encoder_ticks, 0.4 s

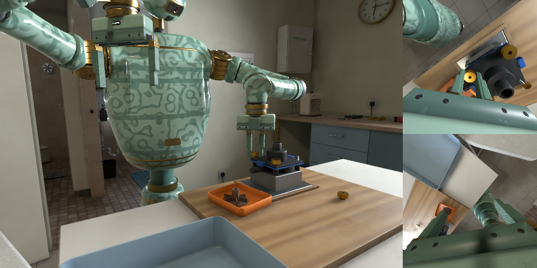R joints 116 45 -92 112 -112 119 -113, 414 -190 337, 0 0 -100, -64 -77 0, 110. L joints 64 51 -74 128 108 -115 -114, 354 197 121, 1 -1 -100, 72 69 0, 24. Torso joints 379. Base. Camera 946 -285 309, -88 44 -17, 45 89 -2
3370,2562,1001,3320,774,3402,762,110,2780,2631,1207,3508,3276,734,750,24,379,0,0,2048

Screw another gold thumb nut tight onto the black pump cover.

3370,2562,1002,3322,774,3402,763,110,2743,2625,1248,3509,3287,698,260,0,379,0,0,2048
